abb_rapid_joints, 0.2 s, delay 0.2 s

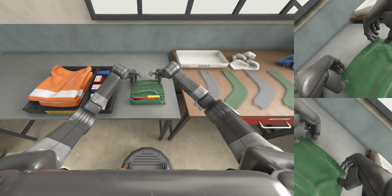R joints 55 20 -53 78 30 -66 35, 620 -81 32, 5 5 -100, 98 19 6, 28, tips 15 25 125, 21 68 126, 4 69 125, -13 68 121, -27 71 110. L joints 46 14 -37 80 22 -70 24, 618 98 28, 5 -4 -100, -98 19 -6, 28, tips 14 -25 124, 21 -69 126, 1 -66 125, -13 -69 122, -28 -71 109. Torso joints 282. Base. Head 0 52. Camera 92 0 562, 57 0 -82, 0 -100 0
T_ROB_R: MoveAbsJ [55.0,19.6,-53.1,78.1,29.9,-65.6,34.9], vmax, fine, tool0;
T_ROB_R: g_MoveTo 28.1;
T_ROB_R: Set_thumb [15.1,25.3,124.6];
T_ROB_R: Set_index [21.0,68.2,125.8];
T_ROB_R: Set_middle [3.6,68.6,125.5];
T_ROB_R: Set_ring [-12.5,68.5,121.4];
T_ROB_R: Set_little [-27.4,70.5,109.5];
T_ROB_L: MoveAbsJ [46.2,14.4,-37.0,79.8,21.7,-69.9,23.5], vmax, fine, tool0;
T_ROB_L: g_MoveTo 27.6;
T_ROB_L: Set_thumb [14.1,-24.7,123.6];
T_ROB_L: Set_index [21.4,-68.8,125.9];
T_ROB_L: Set_middle [0.8,-65.9,124.9];
T_ROB_L: Set_ring [-13.0,-69.2,121.7];
T_ROB_L: Set_little [-28.0,-70.9,109.0];
Set_torso [282.1];
Set_base [0.0,0.0,0.0];
Set_head [0.1,52.0];

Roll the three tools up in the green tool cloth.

T_ROB_R: MoveAbsJ [54.4,19.1,-53.8,77.0,29.1,-64.2,34.2], vmax, fine, tool0;
T_ROB_R: g_MoveTo 27.9;
T_ROB_R: Set_thumb [15.4,24.9,124.9];
T_ROB_R: Set_index [21.8,68.5,125.6];
T_ROB_R: Set_middle [3.6,68.7,125.4];
T_ROB_R: Set_ring [-12.5,67.9,121.4];
T_ROB_R: Set_little [-27.3,70.7,109.5];
T_ROB_L: MoveAbsJ [45.8,14.4,-37.3,78.9,21.5,-68.5,22.8], vmax, fine, tool0;
T_ROB_L: g_MoveTo 28.3;
T_ROB_L: Set_thumb [14.3,-24.5,124.1];
T_ROB_L: Set_index [22.3,-69.3,126.5];
T_ROB_L: Set_middle [0.5,-66.5,124.9];
T_ROB_L: Set_ring [-12.4,-69.0,121.8];
T_ROB_L: Set_little [-27.9,-71.0,108.9];
